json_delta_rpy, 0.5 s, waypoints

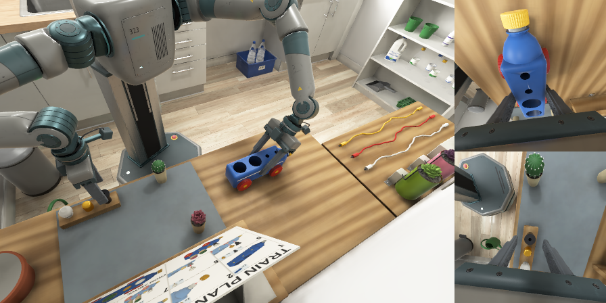R 368 -450 885, 0 0 -100, 92 -40 0, 68. L 668 -29 839, -22 -51 -83, 92 -40 0, 69. Base. Camera 844 -518 1506, -34 54 -77, 79 60 7

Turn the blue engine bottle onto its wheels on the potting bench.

{"right": {"position": {"x": 0.3, "y": -0.3, "z": -3.1}}, "left": {"position": {"x": -0.1, "y": -0.5, "z": -2.7}, "rotation": {"roll": -0.2, "pitch": -0.2, "yaw": 0.0}, "grip": 0.78}}
